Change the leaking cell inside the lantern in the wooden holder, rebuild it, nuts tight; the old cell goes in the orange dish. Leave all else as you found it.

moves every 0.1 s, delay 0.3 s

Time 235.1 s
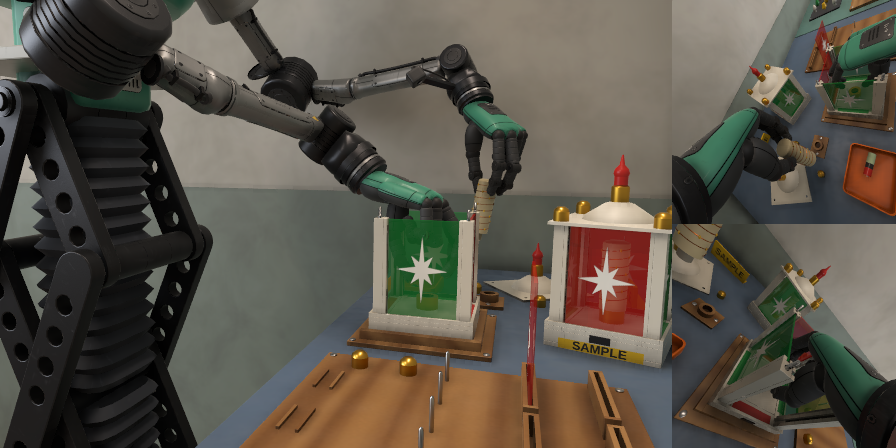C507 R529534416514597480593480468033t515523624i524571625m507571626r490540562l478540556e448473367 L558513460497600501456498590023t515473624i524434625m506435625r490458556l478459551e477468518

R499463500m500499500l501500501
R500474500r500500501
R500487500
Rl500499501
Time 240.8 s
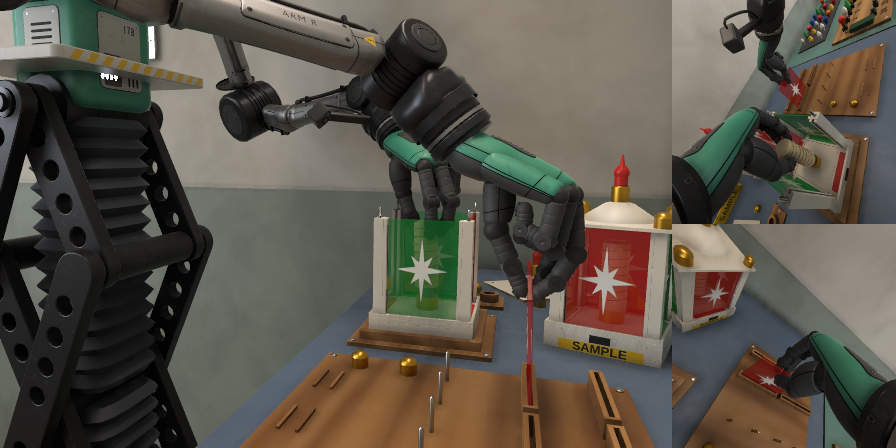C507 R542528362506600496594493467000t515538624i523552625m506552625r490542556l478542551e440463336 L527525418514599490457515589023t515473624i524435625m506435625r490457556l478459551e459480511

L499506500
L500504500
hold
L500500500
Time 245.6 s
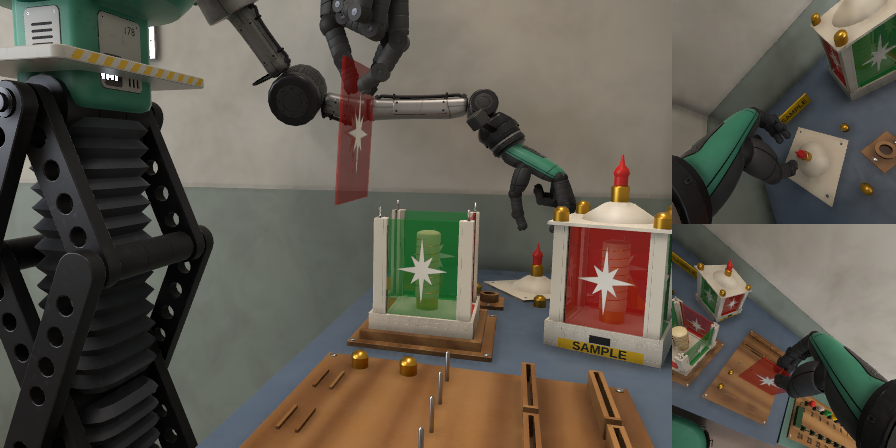C507 R505483368500600499594500467000t515538624i523552625m506551625r490542556l478542551e422449317 L584531471500600500413500549035t515478624i524428625m506428625r490460566l478461560e482473500

hold
Rt501516494r500501500
R500500502 L500500500
R500499511500500499500 L499504500
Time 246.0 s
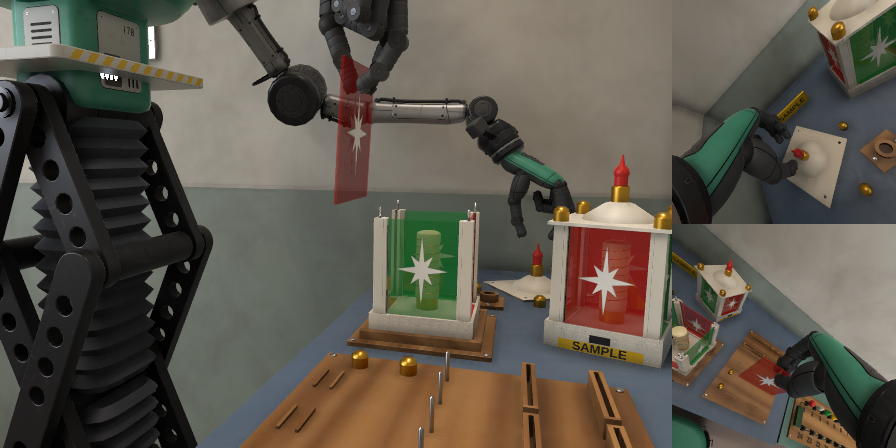C507 R504483368500600499594500467000t515538624i523552625m506551625r490542556l478542551e422449317 L583533471500600500413500549034t515478624i524429625m506428625r490460566l478461560e482473500

R502498524500500497500 L500509500500499500500
R505497543499500496500 L500516500
R508498556499500495500e541522533 L501520500501498500500
R510499558499500496500 L500523501501498501500
R511501552 L500522501
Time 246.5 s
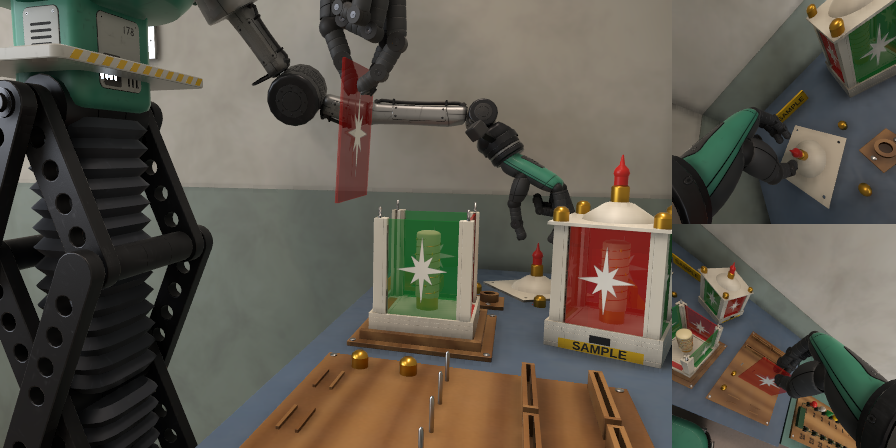C507 R505483373501600499594499467000t515539624i523552625m506552625r490543556l478542550e424451319 L583535471500600500413500549034t515478624i524429625m506428625r490460566l478461560e482473499

R511503548 L500518500
R511503547500500499500 L500512499
R512504547 L500508500
R512504545e525502538 L500506500t500498500i500503500m500502500
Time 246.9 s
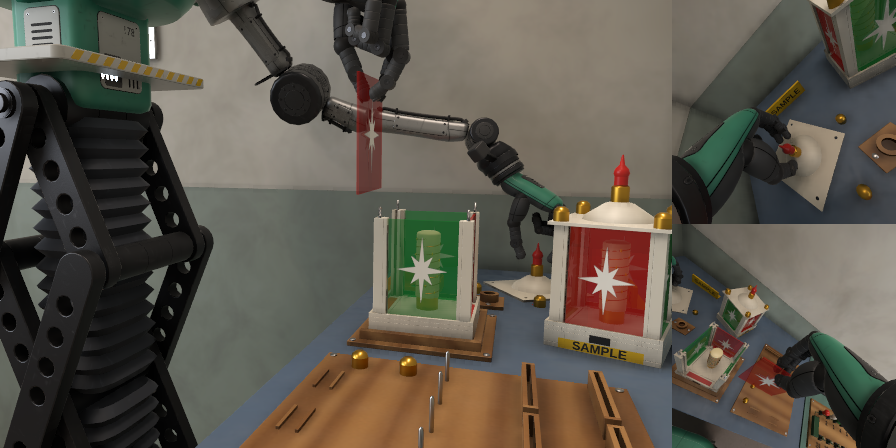C507 R509483394506600498594493467000t515539624i523552625m506552625r490543556l478542550e441459333 L583544471499600501412498547034t515478624i524429625m506428625r490460566l478461560e484473496

R509503536e520499530 L500503500t500496500i500505500m500504500
R507501524 Lt500496500i500505500m500504500
R503501512 Lt500496500i500505500m500504500
Lt500496500i500505500m500504500
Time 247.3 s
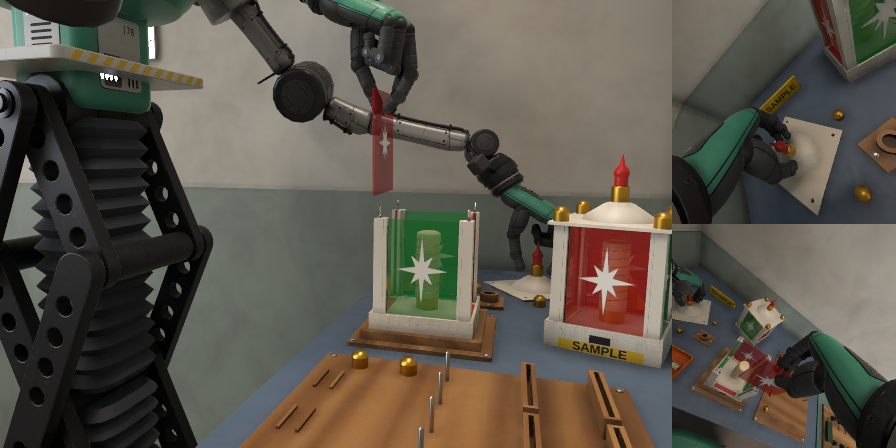C507 R515485413507600498594493467000t515539624i523552625m506552625r490543556l478542550e452463349 L583548471499600501412498547033t515478624i524429625m506429625r490460566l478461560e485472495

Li500505500m500504500
Lt500496500i500505500m500504500
Lt500496500i500505500m500504500
Li500505500m500504500
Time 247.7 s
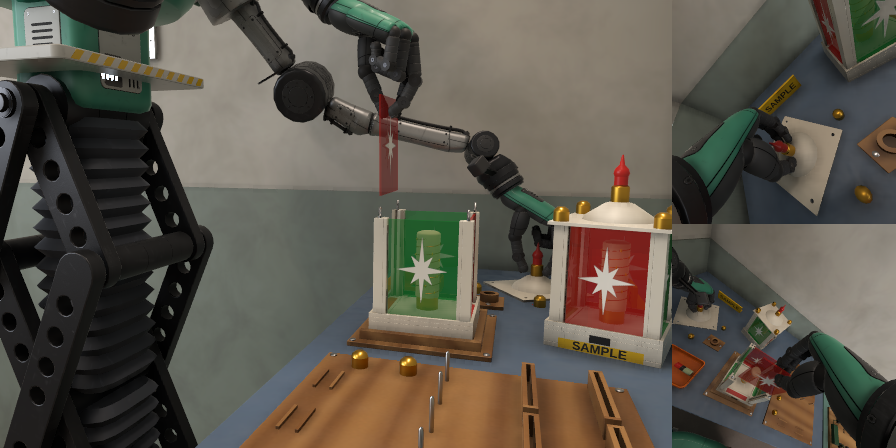C507 R517485420507600498594493467000t515539624i523552625m506552625r490543556l478542550e456463354 L583548471499600501412498547022t515473624i524436625m506434625r490460566l478461560e485472495

Lt500501500i500501500m500504500
Lm500505500
Lt500494499i499504499m500501500
Lt501487497i499507498m500502498r500500497l501500497
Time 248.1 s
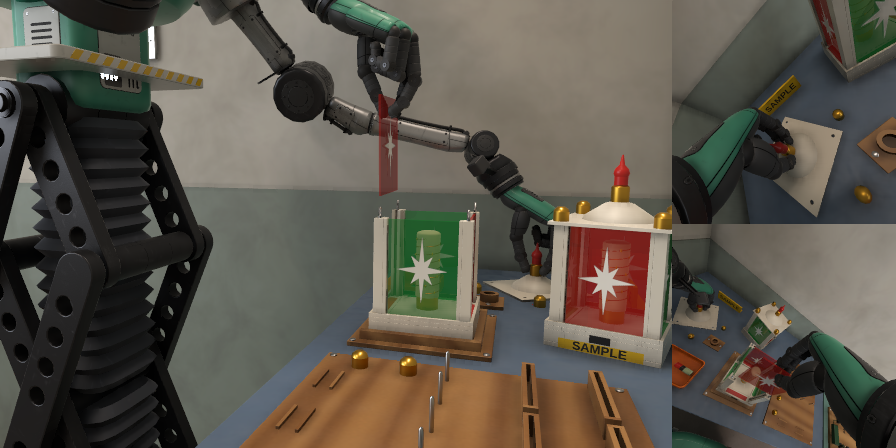C507 R517485420507600498594493467000t515539624i523552625m506552625r490543556l478542550e456463354 L583548471499600501412498547015t515470624i524441626m506439625r490460566l478461560e485472495

Lt501489498i499505499m500501499
Lt501490497i499505498m500503498r500500497
Lt501490497i499506498r500500497l501500497
Lm499504498r500500497
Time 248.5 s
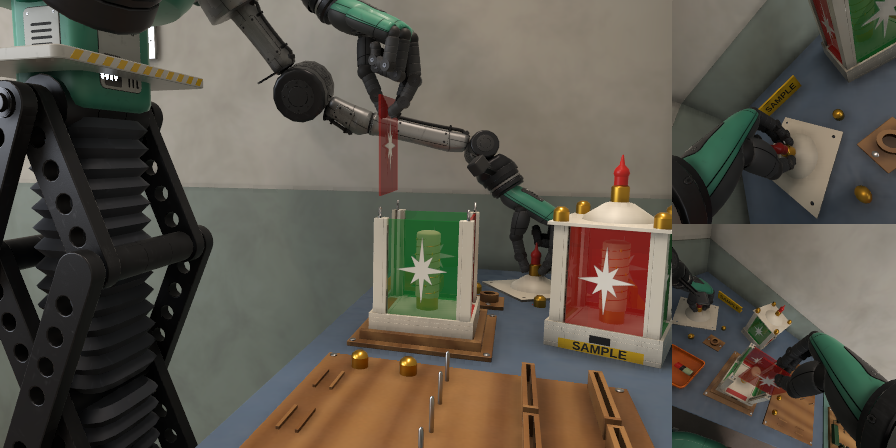C507 R517485420507600498594493467000t515539624i523552625m506552625r490543556l478542550e456463354 L583548471499600501412498547013t515470624i524442626m507440625r490460565l479461559e485472495

Lt501490497r500500497
Lt501489497r500500497l500500498
Ll500500498
L500498500i498507498m500505498r500499497l500499498
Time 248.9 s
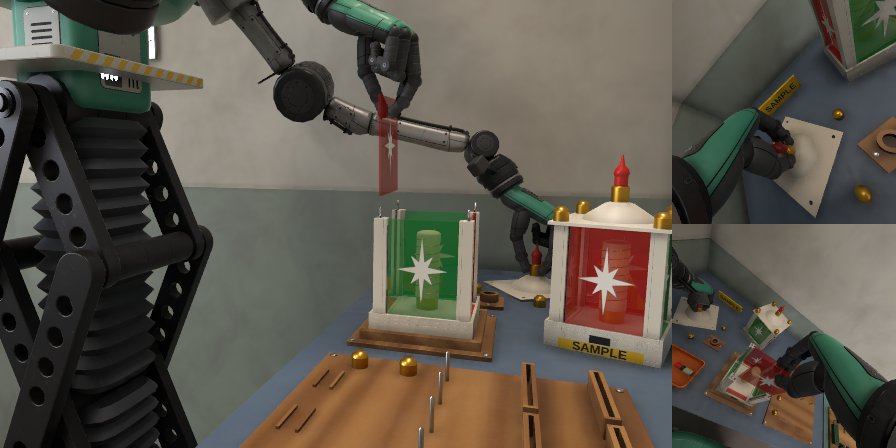C507 R517485420507600498594493467000t515539624i523552625m506552625r490543556l478542550e456463354 L583548471499600501412498547012t515469624i524442626m507440625r490460561l479461555e485472495

R501502503498500501500 L500492500t501489497
R501504505495500502500 L500484500t501488497l500499499
R502507508493500503500 L500471501r499499499l500499499
R502508509493499503500 L498461500t502487496i499507497
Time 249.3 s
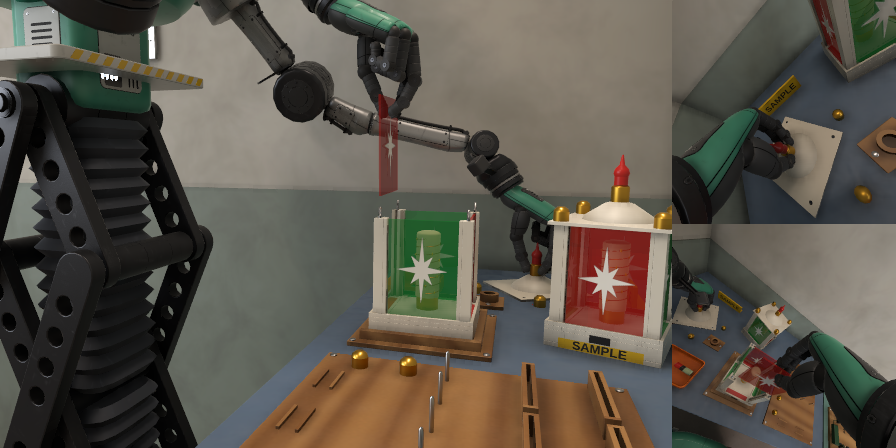C507 R517485420507600498594493467000t515539624i523552625m506552625r490543556l478542550e456463354 L583548471499600501412498547012t515468624i524442626m506440625r491460558l479460552e485472495

R502508506495499502500 L496455499500502500500t502486496i498508497m500506498r499499499l500499499
R501506502 L490457497500506500500r500498499
R500503500 L479458492500513500500e488503514
L468459487500520500500
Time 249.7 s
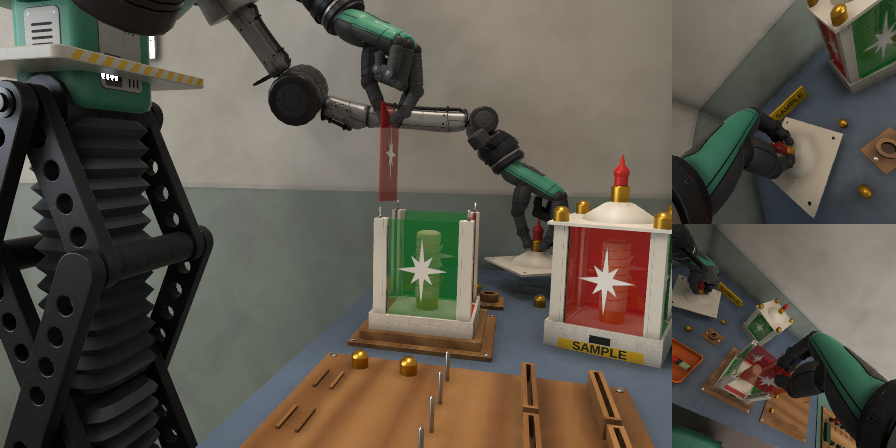C507 R518488423503599489595494468000t515539624i523552625m506552625r490543556l478542550e459462359 L583535471499600501412499547012t515468624i524443626m506440625r490459557l479459551e482474498

L457464483500527501500
L453471483500530501500
L460479485500526501500
L472486489500519500500
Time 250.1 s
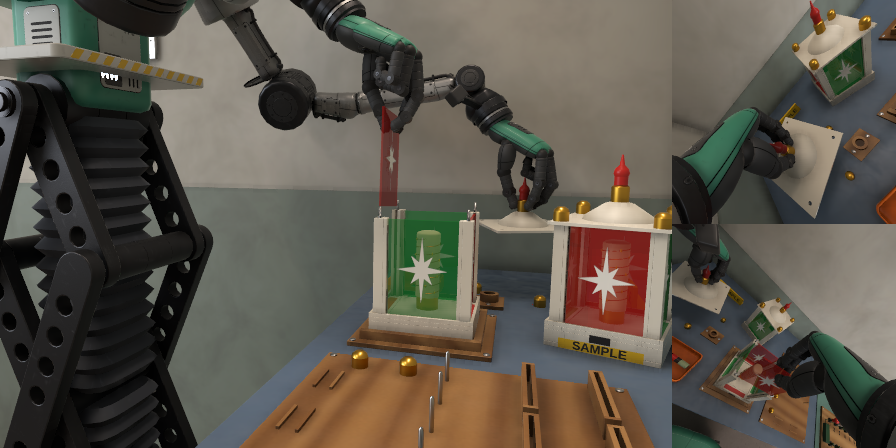C507 R518490423502599488595494468000t515539624i523552625m506552625r490543556l478542550e459462360 L574518468500600502423499564012t515468624i523442626m506440625r490457556l478458551e477475505

L486493494500510501500
hold
hold
hold
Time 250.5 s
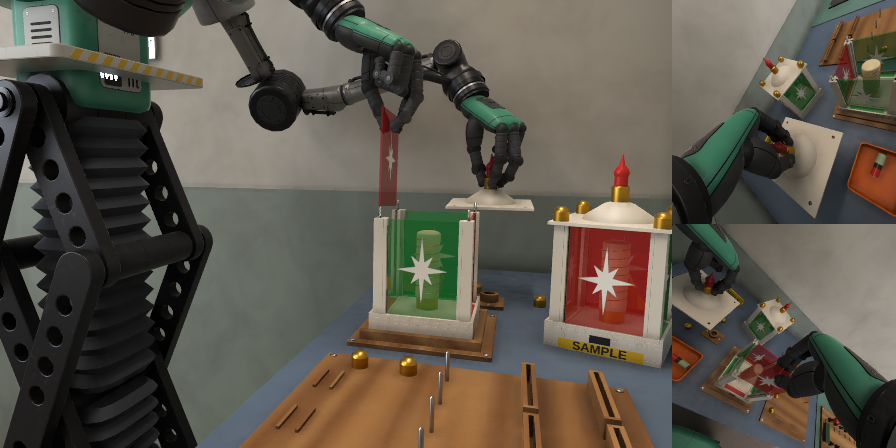C507 R518490423502599488595494468000t515539624i523552625m506552625r490543556l478542550e459462360 L559511463501600502447499585012t515468624i523442626m506440625r490457556l478458551e472475512

R500500500
R500501500 L499499500
R500502499
R500503499
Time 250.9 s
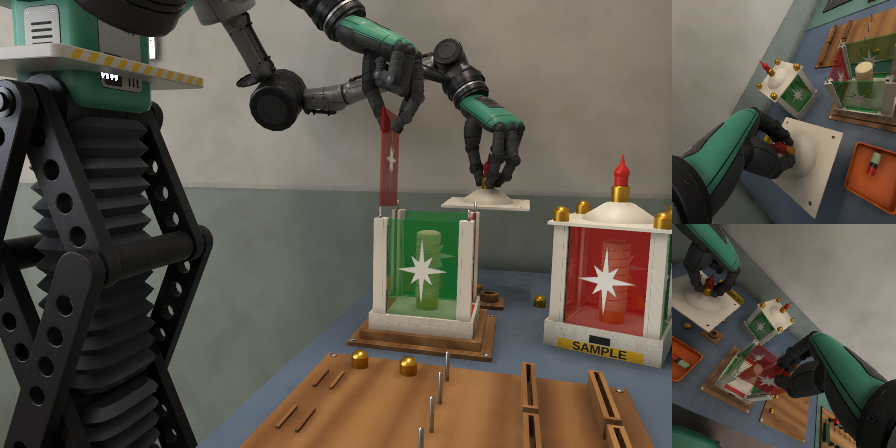C507 R518490423502599488595494468000t515539624i523552625m506552625r490543556l478542550e459462360 L559511462500600502448498585012t515468624i523442626m506440625r490457556l478458551e472475512

R501503499
R501503499
R500503500
R500503501
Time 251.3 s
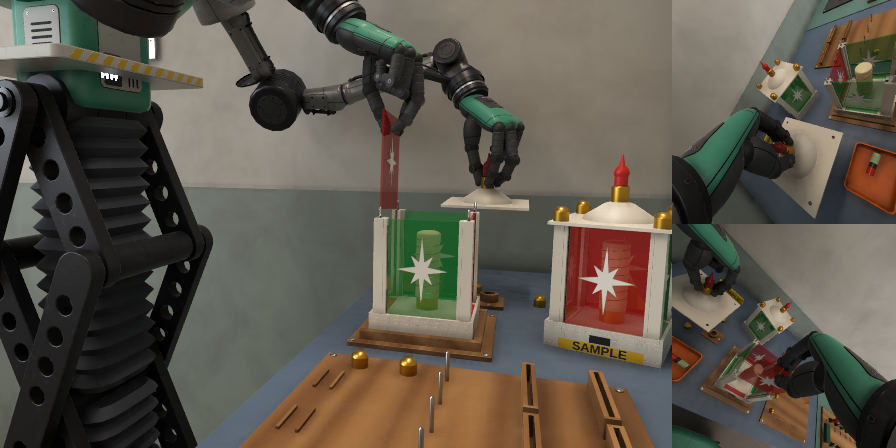C507 R518491422503599488595494468000t515539624i523552625m506552625r490543556l478542550e459462360 L559510462500600502448498585012t515468624i523442626m506440625r490457556l478458551e472475512

R500502502
R499502501501500500500
R498501499503500500500
R498501496504500499500
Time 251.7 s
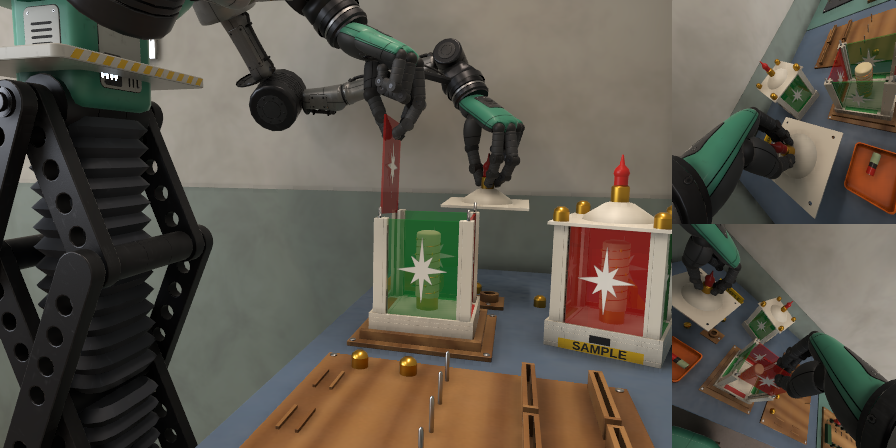C507 R518492422502599488595494468000t515539624i523552625m506552625r490543556l478542550e458462360 L559511462500600502448498585012t515468624i523442626m506440625r490457556l478458551e472475512

R498501495503500499500
R499502496503501499500
R499502497503500499500
R499503497503500499500
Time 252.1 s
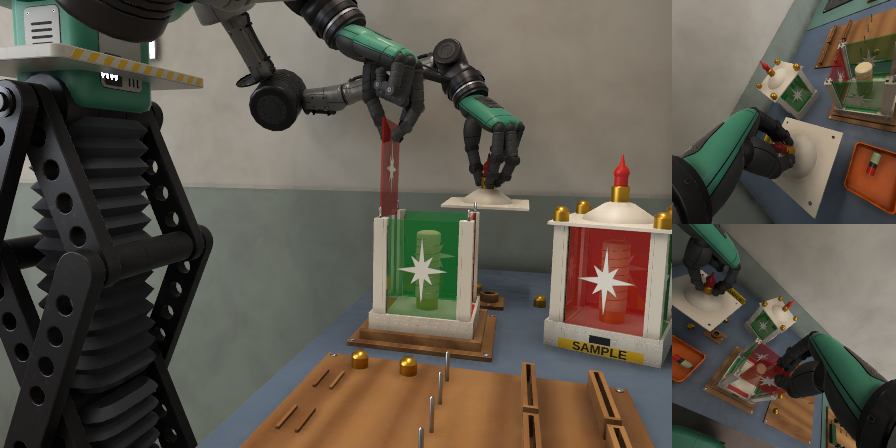C507 R518493422503600492595494468000t515539624i523552625m506552625r490543556l478542550e457463359 L559511462500600502448498585012t515468624i523442626m506440625r490457556l478458551e472475512

R498503496502500499500
hold
hold
hold
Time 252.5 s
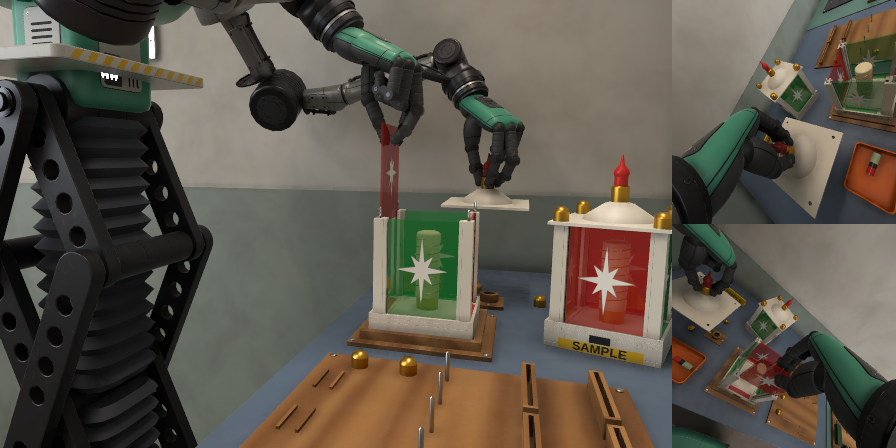C507 R518494421504600495594494467000t515539624i523552625m506552625r490543556l478542550e455464356 L559511462500600502448498585012t515468624i523442626m506440625r490457556l478458551e472475512

R501502500501500500500
R501505500
R500512499
R499519499
R499528499e494505498
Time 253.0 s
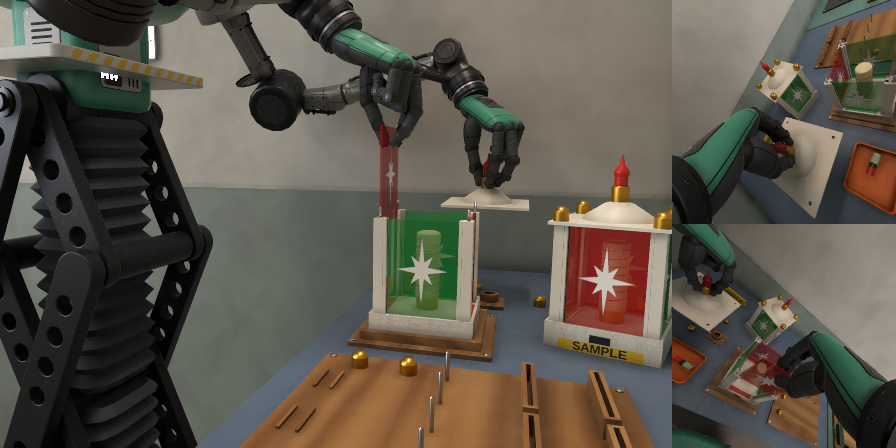C507 R517495421505600496594494468000t515539624i523552625m506552625r490543556l478542550e454465355 L559511462500600502448498585012t515468624i523442626m506440625r490457556l478458551e472475512

R500534500e493506499
R500536500e492507501
R499535500501500500500e492507502
R499530500
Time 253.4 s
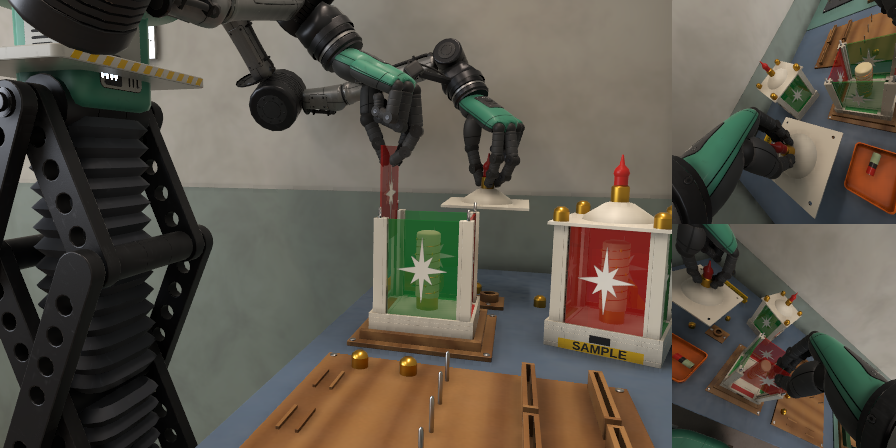C507 R517502420505600497594494467000t515539624i523552625m506552625r490543556l478542550e452466355 L559511462500600502448498585012t515468624i523442626m506440625r490457556l478458551e472475512

R499524500
R499515500
R500508500
R500503500
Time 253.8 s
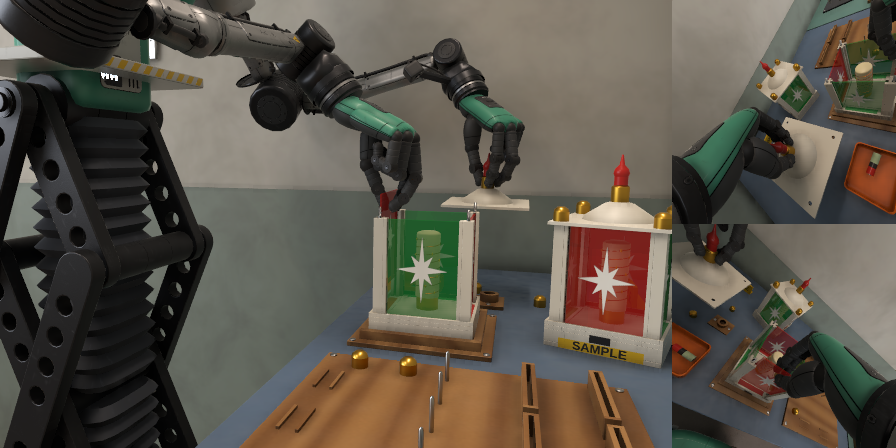C507 R518516420505600497594495467000t515539624i523552625m506552625r490543556l478542550e449469355 L559511462500600502448498585012t515468624i523442626m506440625r490457556l478458551e472475512

hold
hold
hold
R500500500
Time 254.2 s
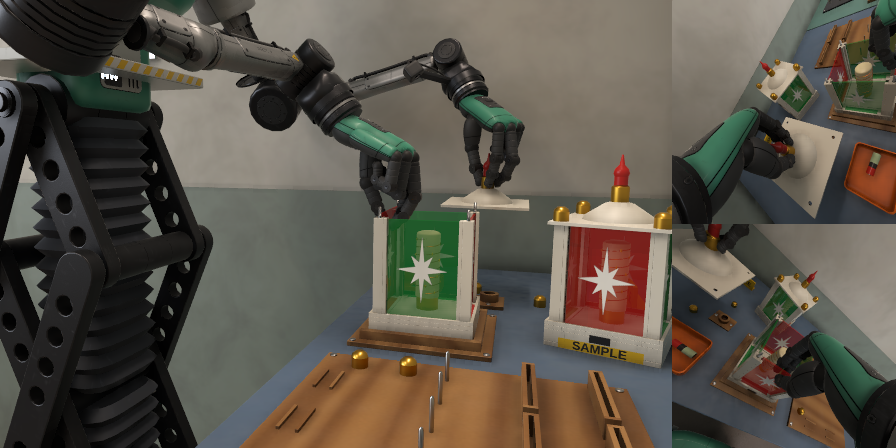C507 R518521420505600498594495467000t515539624i523552625m506552625r490543556l478542550e448470356 L559511462500600502448498585012t515468624i523442626m506440625r490457556l478458551e472475512

R500501500
R500503500
R499503500
R499503500
R499503500
R500504500
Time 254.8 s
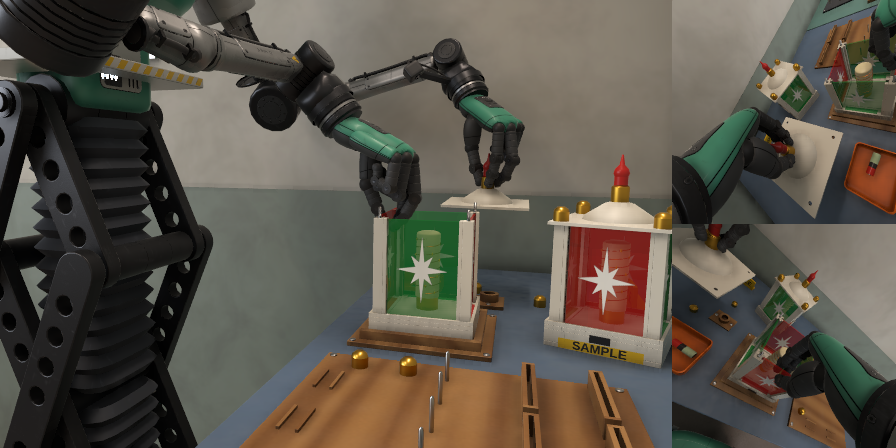C507 R518521420505600498594495467000t515539624i523552625m506552625r490543556l478542550e447470356 L559511462500600502448498585012t515468624i523442626m506440625r490457556l478458551e472475512

R500499500
hold
hold
hold
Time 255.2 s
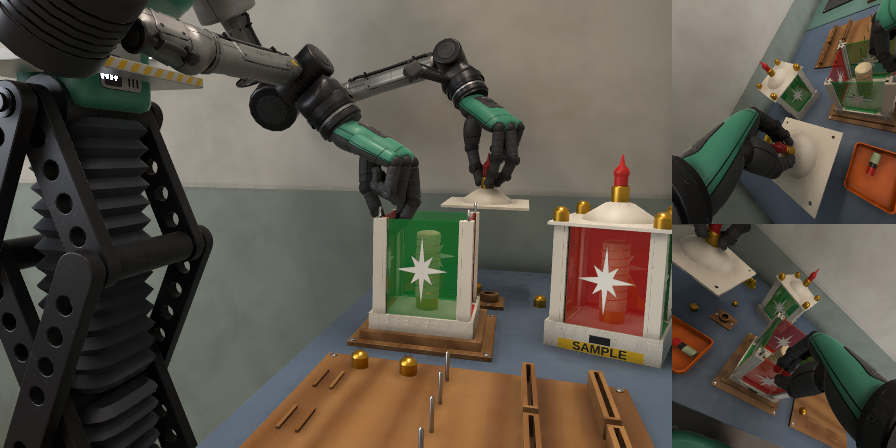C507 R518522420505600498594494467000t515539624i523552625m506551625r490543556l478542550e447471356 L559510462500600502448498585012t515468624i523442626m506440625r490457556l478458551e472475512

hold
R499500500
Rt502512496i499494498m500494497
Rt501504499i500498499m500498499
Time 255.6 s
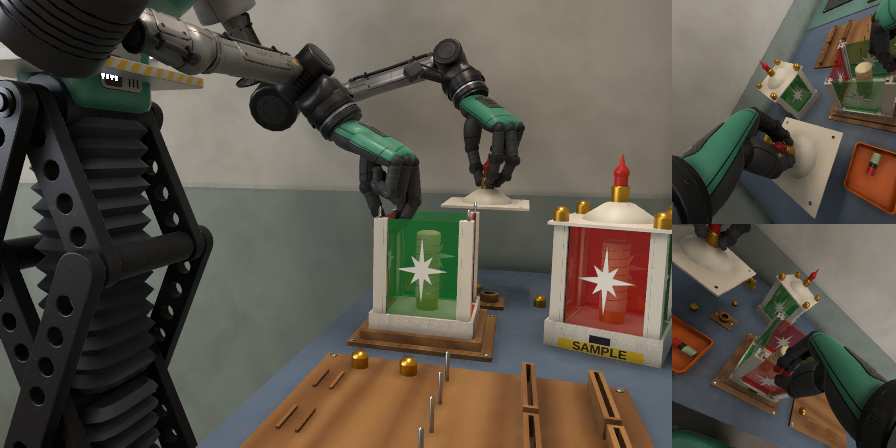C507 R518522420505600498594495467000t515539624i523552625m506552625r490543556l478542550e447471356 L559511462500600502448498585012t515468624i523442626m506440625r490457556l478458551e472475512

Rt500499500i500501500m500501500
hold
R500499500t500498500i499502500m500502500
R500493500t500498500i500503500m500502500
R500485500t500494500i500507500m500507500r500499501l500499501 L498498499
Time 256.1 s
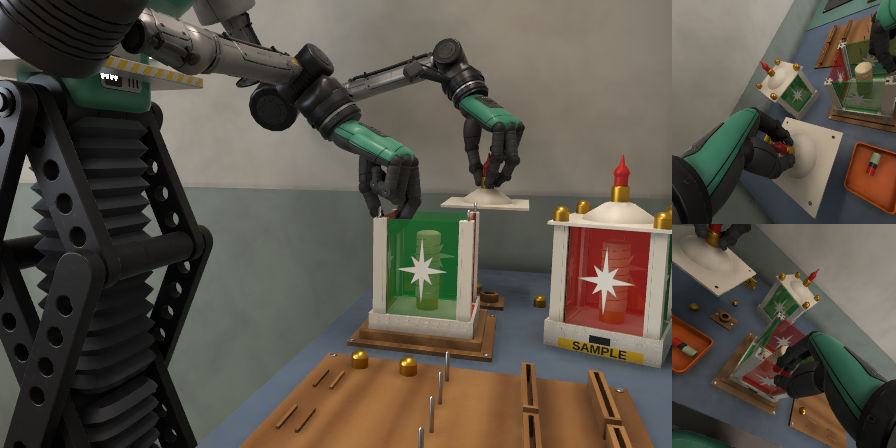C507 R517522420505600498594495467001t515537625i524553626m506553626r490543556l478542550e447471356 L559511462500600502448498585012t515468624i523442626m506440625r490457556l478458551e472475512

R500474500t500492500i500510500m500511500r500500503l501497503 L492493496
R500466498t500499500i500503500m500503500r500499504l500499504 L483487490
R500463490t500497500i500505500m500505500r500498507l500499503 L471478480499500500500
R500466479t500495500i500507500m500506500l501500505e503489481 L462474470
